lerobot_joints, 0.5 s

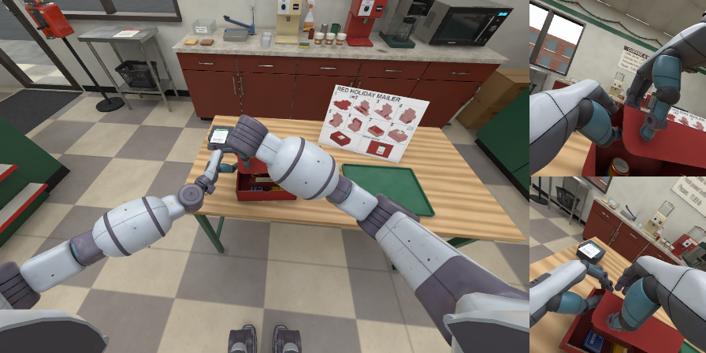R joints 56 19 -57 115 12 -99 60, 634 66 200, 9 0 -100, 100 1 9, 56, tips 21 20 154, 30 96 155, 6 96 154. L joints 35 51 -55 111 -62 -24 163, 661 95 165, 49 -79 -37, -83 -28 -49, 6, tips 16 -44 152, 29 -67 153, 6 -72 154. Torso joints 543. Base. Head 0 52. Camera 136 0 715, 62 0 -79, 0 -100 0
{"right_j1.pos": 56.3, "right_j2.pos": 18.8, "right_j3.pos": -57.3, "right_j4.pos": 114.7, "right_j5.pos": 11.8, "right_j6.pos": -98.9, "right_j7.pos": 60.3, "right_grip.pos": 47, "right_thumb_x.pos": 21.1, "right_thumb_y.pos": 19.7, "right_thumb_z.pos": 153.8, "right_index_x.pos": 29.7, "right_index_y.pos": 95.8, "right_index_z.pos": 154.8, "right_middle_x.pos": 6.1, "right_middle_y.pos": 95.9, "right_middle_z.pos": 154.3, "left_j1.pos": 34.8, "left_j2.pos": 51.1, "left_j3.pos": -55.2, "left_j4.pos": 110.8, "left_j5.pos": -62.2, "left_j6.pos": -23.8, "left_j7.pos": 162.8, "left_grip.pos": 5, "left_thumb_x.pos": 16.1, "left_thumb_y.pos": -43.5, "left_thumb_z.pos": 152.1, "left_index_x.pos": 29.4, "left_index_y.pos": -67.3, "left_index_z.pos": 152.8, "left_middle_x.pos": 6.1, "left_middle_y.pos": -71.8, "left_middle_z.pos": 153.6, "t1.pos": 542.9, "forward.pos": 0.0, "left.pos": 0.0, "turn_left.pos": 0.0, "pan.pos": 0.1, "tilt.pos": 52.0}

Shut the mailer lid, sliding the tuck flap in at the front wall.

{"right_j1.pos": 56.4, "right_j2.pos": 18.9, "right_j3.pos": -57.4, "right_j4.pos": 114.6, "right_j5.pos": 11.4, "right_j6.pos": -98.6, "right_j7.pos": 60.3, "right_grip.pos": 45, "right_thumb_x.pos": 22.1, "right_thumb_y.pos": 22.1, "right_thumb_z.pos": 152.7, "right_index_x.pos": 29.7, "right_index_y.pos": 96.0, "right_index_z.pos": 154.9, "right_middle_x.pos": 6.2, "right_middle_y.pos": 96.0, "right_middle_z.pos": 154.3, "left_j1.pos": 25.4, "left_j2.pos": 51.5, "left_j3.pos": -41.3, "left_j4.pos": 110.0, "left_j5.pos": -65.8, "left_j6.pos": -14.7, "left_j7.pos": 164.7, "left_grip.pos": 24, "left_thumb_x.pos": 20.3, "left_thumb_y.pos": -31.8, "left_thumb_z.pos": 152.7, "left_index_x.pos": 29.6, "left_index_y.pos": -82.6, "left_index_z.pos": 153.8, "left_middle_x.pos": 6.1, "left_middle_y.pos": -84.2, "left_middle_z.pos": 153.6, "t1.pos": 541.8, "forward.pos": 0.0, "left.pos": 0.1, "turn_left.pos": 0.0, "pan.pos": 0.1, "tilt.pos": 52.0}
